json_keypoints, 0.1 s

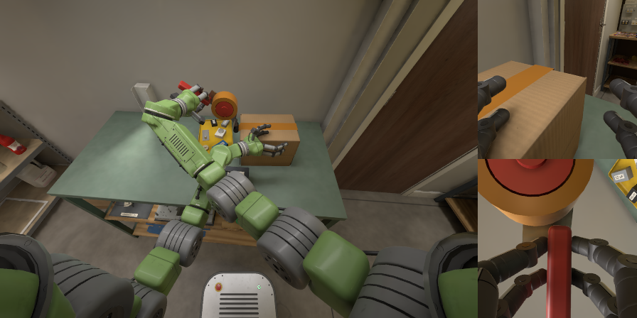R 732 149 1205, 89 -31 -34, -11 58 -81, 16, tips 19 -13 146, 18 18 146, -18 15 146, -18 -16 147. L 632 -154 1076, 49 -86 -13, -87 -49 -4, 100, tips 19 58 146, 18 -58 147, -18 -58 146, -18 58 147. Base. Head 0 52. Camera 106 1 1607, 61 0 -79, 0 -100 0
{"right": {"points": [625.2, 186.5, 1245.5, 733.6, 139.0, 1218.9, 729.7, 159.5, 1190.2], "thumb": [18.9, -13.4, 145.8], "index": [18.4, 18.1, 145.8], "middle": [-18.4, 15.2, 146.3], "ring": [-18.4, -16.4, 146.6]}, "left": {"points": [574.0, -50.3, 1091.1, 580.0, -183.2, 1073.7, 684.8, -124.8, 1078.2], "thumb": [18.5, 58.1, 146.5], "index": [18.4, -57.9, 146.9], "middle": [-18.4, -58.2, 146.4], "ring": [-18.4, 57.9, 146.7]}, "base": [0.0, 0.0, 0.000], "head": [-0.001, 0.908]}

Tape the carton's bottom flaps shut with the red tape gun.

{"right": {"points": [625.7, 191.0, 1231.8, 733.2, 145.3, 1202.5, 731.0, 155.9, 1185.0], "thumb": [18.8, 12.4, 131.3], "index": [17.4, -15.9, 127.8], "middle": [-19.4, -18.8, 127.3], "ring": [-19.4, 15.5, 129.6]}, "left": {"points": [573.8, -48.9, 1081.0, 578.9, -181.9, 1063.6, 684.0, -123.5, 1063.3], "thumb": [18.5, 57.9, 147.3], "index": [18.4, -58.4, 147.0], "middle": [-18.4, -58.3, 146.7], "ring": [-18.4, 58.0, 146.6]}, "head": [-0.004, 0.907]}
